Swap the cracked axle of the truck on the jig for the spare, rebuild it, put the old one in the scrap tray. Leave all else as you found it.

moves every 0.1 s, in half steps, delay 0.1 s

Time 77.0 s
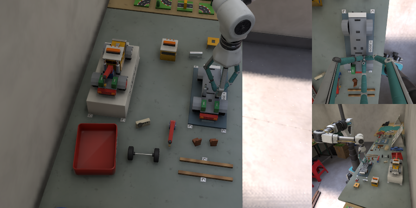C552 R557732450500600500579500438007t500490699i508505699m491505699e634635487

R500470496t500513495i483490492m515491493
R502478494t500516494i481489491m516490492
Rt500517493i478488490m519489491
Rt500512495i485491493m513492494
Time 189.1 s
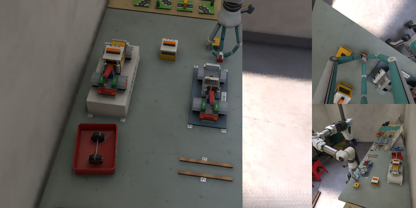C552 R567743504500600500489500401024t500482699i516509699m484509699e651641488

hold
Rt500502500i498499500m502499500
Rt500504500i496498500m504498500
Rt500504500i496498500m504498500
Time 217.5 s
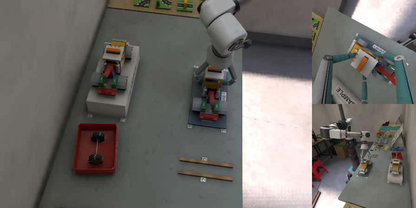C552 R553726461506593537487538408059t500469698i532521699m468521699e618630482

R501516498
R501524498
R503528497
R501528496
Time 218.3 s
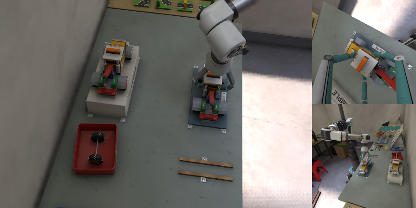C552 R553733462505593537487537408059t500469698i532521699m468521699e618633482

R501506496
R501504496
R501502496
hold
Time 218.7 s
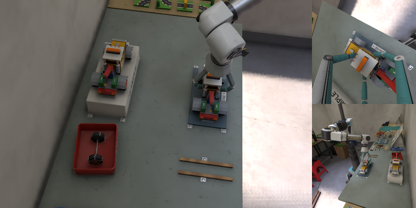C552 R553735462505593537487537408059t500469698i532521699m468521699e618634482

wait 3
R501504498t500510498i460486487m540486487
R501512498t500524493i445477477m555477476
R501518498t500528491i440474472m560474472
R501524498i439475472m560474472
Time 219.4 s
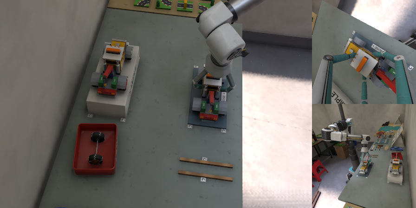C552 R553735461505593537487537408057t500469698i532519699m469519699e617634482

R501530498i442478475m558477475
R503534499i443480477m556479477
R502534501t500537487i449472478m550472478
R502532501
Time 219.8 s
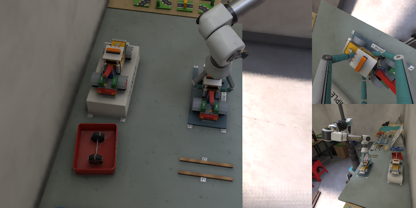C552 R553736461504593537487538408056t500467698i532516698m469517698e617635482

hold
hold
hold
R503514499
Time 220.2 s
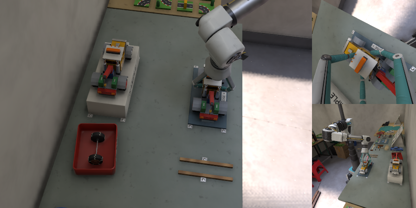C552 R553737462504592539487539409053t500468696i532510697m469511697e616636481

R503504499
R503496497e513492505
R501488496
R502486494
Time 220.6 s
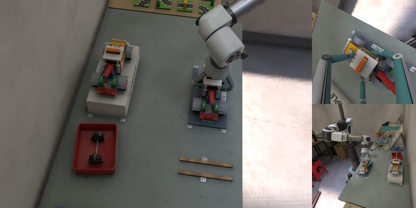C552 R553737462505592538487538408052t500469696i532511698m469511697e616635481

hold
Rt500532490i448477478m551478478
hold
hold
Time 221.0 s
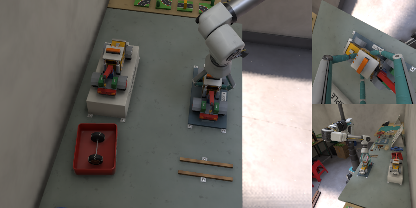C552 R553736462505593537487538408050t500472696i532511698m469511697e617634482

R500494489t500516496i472488492m528488492
Rt500500499i500501500m501500500
Rt500499500i501501500m499500500
R501494492t500499500i501501500m499501500
Rt500500499i501502500m499502500
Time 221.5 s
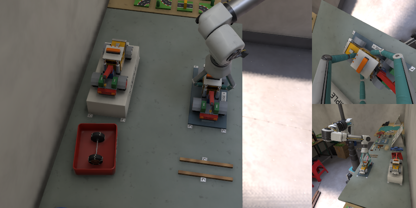C552 R553736462505593537487537408055t500469696i534511698m467511698e617634482

Rt500500499i501502500m499502500
Rt500491501i506508500m494508500
Rt500484503i507510501m492510501
Rt500485503m494508501
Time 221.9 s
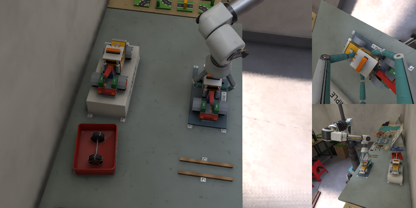C552 R553736461504593537488537408062t500465696i536514698m464515698e617634482

R501498498t500494502i502505501m498504501
Rm500502501
hold
R501490498
R501478498
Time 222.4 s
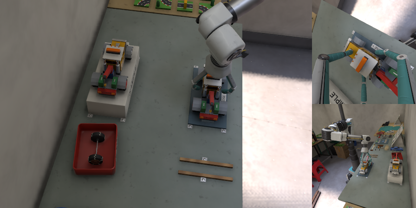C552 R553736461505593537487537408083t500452700i541524699m459524700e617634482

R506454496t500497500i503502500m497502500
R515426495
R531400493t500497500
R546382493e559452513
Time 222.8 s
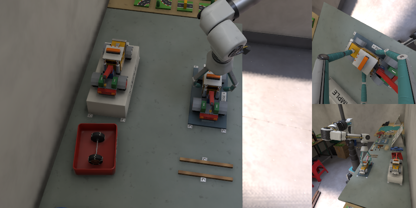C552 R554731461504593537488537408088t500450700i543525699m457525700e619632482

R556382490
R556394490
R547414491
R535436493
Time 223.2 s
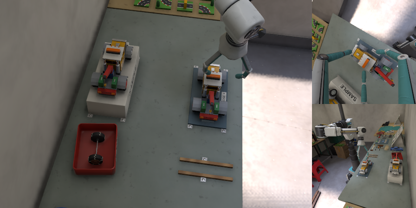C552 R561714460504593537487537408090t500449700i544525699m456525700e628625484

R522458494
hold
hold
hold
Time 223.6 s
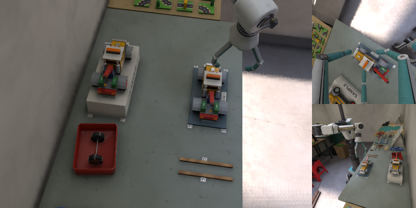C552 R565706460504593537488537408090t500449700i544525699m456525700e632623485

hold
hold
hold
hold
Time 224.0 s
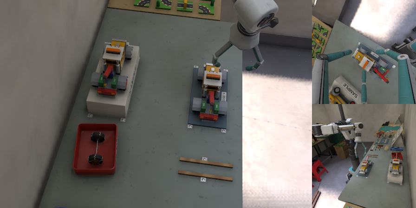C552 R566705460504593537487537408090t500449700i544525699m456525700e632623485

hold
hold
hold
hold
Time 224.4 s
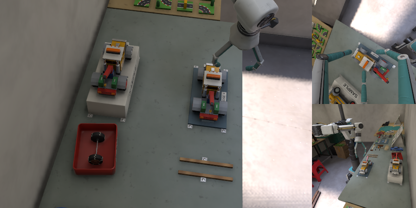C552 R566705460505593537487537408090t500449700i544525699m456525700e632623485

done
